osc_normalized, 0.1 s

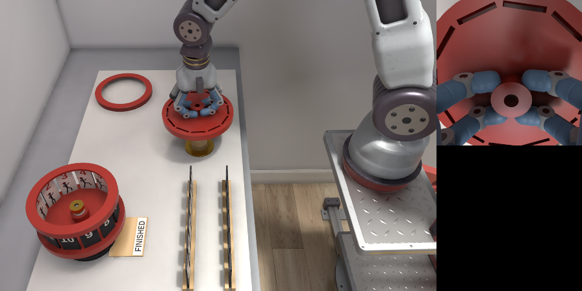R 710 -141 149, 3 -4 -100, -98 -19 -2, 18, tips 19 -15 130, 18 19 132, -18 12 129, -18 -9 131. Base. Camera 677 619 807, -2 -70 -72, -100 3 0

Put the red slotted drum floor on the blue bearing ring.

[0.000, 0.001, -0.028, 0.000, 0.000, 0.000, 0.94, 0.000, 0.000, 0.000, 0.000, 0.000, 0.000, 0.000, 0.000, 0.000, 0.000, 0.000, 0.000, 0.000, 0.000, 0.000]
